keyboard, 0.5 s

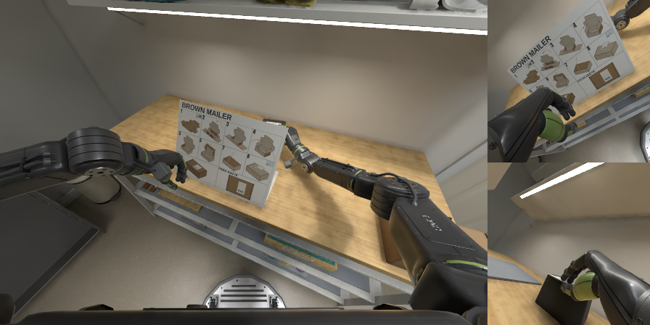R 144 485 613, -51 47 72, -12 -87 48, 2, tips 16 39 125, 24 55 126, 6 57 125, -10 40 66, -21 39 60. L -192 387 272, -2 100 -5, -34 -6 -94, 11, tips 15 -34 125, 23 -60 125, 6 -60 125, -10 -40 66, -22 -39 59. Base. Head 0 48. Camera 1424, 0 74 67, 100 0 0

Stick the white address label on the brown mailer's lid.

R> x2 thumb 2 13 -5 index -2 -5 -3 middle -1 -5 -3 ring 0 0 -3 little 0 0 -3
